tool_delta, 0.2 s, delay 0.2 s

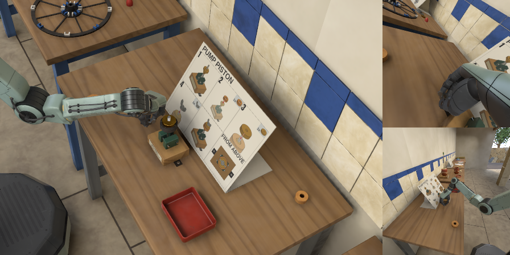R -76 1422 1159, 0 100 0, 45 0 89, 14, tips 19 38 148, 31 71 150, 8 71 150, -14 52 68. Base. Camera 1469, 4 78 62, 100 -5 0

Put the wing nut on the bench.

R506499531500500502486t500505499i499497499m500498499r500500500 B500500500
